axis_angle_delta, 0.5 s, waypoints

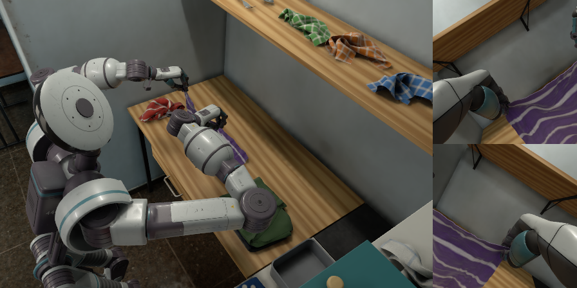R 662 70 1170, 47 5 -88, 87 10 48, 0, tips 21 51 152, 29 68 154, 6 67 154. L 664 374 1173, 47 -7 -88, -87 14 -48, 0, tips 18 -54 153, 30 -66 156, 6 -64 156. Base. Camera 16 -878 2212, 40 58 -71, 84 -54 2

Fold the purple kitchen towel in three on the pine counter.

right position: 5.8 -0.2 -2.0; rotation: 0.26 -0.96 0.08 2.0; thumb: 0.5 2.6 -1.2; index: 0.0 -1.8 -0.8; middle: 0.0 -0.8 -0.4
left position: 5.8 -0.2 -1.0; rotation: 0.14 -0.98 0.12 2.2; thumb: 0.8 -3.0 -1.4; index: -0.1 2.5 -1.1; middle: 0.1 1.3 -0.7
base: 0.0 0.0 0.0
